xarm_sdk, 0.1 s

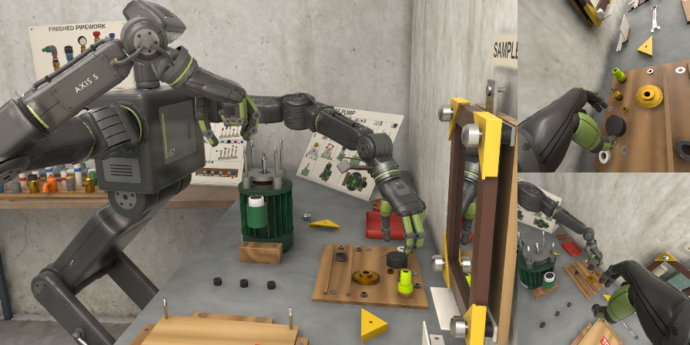R 374 -283 344, 1 25 -97, 81 56 15, 43, tips 15 18 124, 24 75 125, 6 76 126, -10 40 66, -22 40 60. L 653 -34 64, 0 0 -100, -72 70 0, 58, tips 15 -11 124, 24 -83 126, 6 -83 125, -10 -40 66, -22 -39 60. Base. Camera 724 -1034 487, -36 90 -25, 93 36 -5
right.set_servo_cartesian([373.5, -283.1, 344.5, 170.9, -11.6, 126.3])
right.set_gripper_position(377)
right.move_thumb(15.0, 18.1, 124.3)
right.move_index(23.8, 75.4, 125.4)
right.move_middle(5.9, 75.9, 125.6)
right.move_ring(-9.9, 40.0, 65.9)
right.move_little(-21.8, 39.5, 59.6)
left.set_servo_cartesian([653.3, -34.2, 63.7, 179.9, 0.2, -134.2])
left.set_gripper_position(511)
left.move_thumb(14.9, -10.6, 124.4)
left.move_index(23.6, -83.4, 125.6)
left.move_middle(6.0, -83.2, 125.0)
left.move_ring(-10.0, -40.1, 66.1)
left.move_little(-21.6, -39.3, 59.7)
base.move(0.0, 0.0, 0.0)

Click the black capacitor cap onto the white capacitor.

right.set_servo_cartesian([373.8, -283.0, 344.4, 170.9, -11.5, 126.3])
right.set_gripper_position(375)
right.move_thumb(15.3, 17.7, 124.2)
right.move_index(23.8, 75.3, 125.3)
right.move_ring(-9.9, 39.9, 65.9)
right.move_little(-21.7, 39.6, 59.7)
left.set_servo_cartesian([653.1, -34.4, 46.4, 179.9, 0.2, -134.2])
left.set_gripper_position(510)
left.move_thumb(15.0, -11.4, 124.4)
left.move_index(23.6, -83.6, 125.6)
left.move_middle(6.0, -82.5, 125.2)
left.move_ring(-10.1, -40.0, 65.2)
left.move_little(-21.5, -39.3, 59.7)
base.move(0.2, -0.1, 0.0)
